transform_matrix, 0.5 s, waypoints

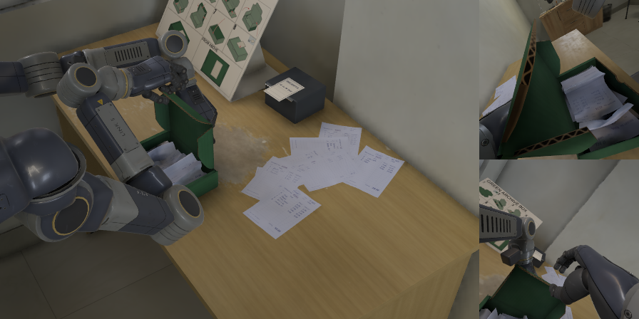R 507 -5 237, 53 -9 -84, 83 -14 54, 30, tips 15 24 124, 24 69 125, 6 69 126, -10 40 65, -21 39 59. L 566 9 44, -17 1 -98, 4 100 0, 55, tips 15 -12 124, 23 -82 125, 6 -82 125, -10 -40 66, -22 -39 60. Base. Camera -221 -884 1060, 54 51 -67, 68 -73 0
right matrix: 0.166 0.831 0.531 0.507 0.986 -0.139 -0.092 -0.005 -0.003 0.539 -0.842 0.237; gripper: 0.030; thumb: 0.015 0.024 0.124; index: 0.024 0.069 0.125; middle: 0.006 0.069 0.126; ring: -0.010 0.040 0.065; little: -0.021 0.039 0.059
left matrix: -0.984 0.043 -0.174 0.566 0.042 0.999 0.007 0.009 0.174 0.000 -0.985 0.044; gripper: 0.055; thumb: 0.015 -0.012 0.124; index: 0.023 -0.082 0.125; middle: 0.006 -0.082 0.125; ring: -0.010 -0.040 0.066; little: -0.022 -0.039 0.060
base: 0.000 0.000 0.000

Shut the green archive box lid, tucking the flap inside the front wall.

right matrix: 0.164 0.979 0.118 0.535 0.986 -0.163 -0.022 -0.009 -0.002 0.120 -0.993 0.235; middle: 0.006 0.069 0.125; ring: -0.010 0.040 0.067; little: -0.021 0.039 0.060
left little: -0.021 -0.040 0.059
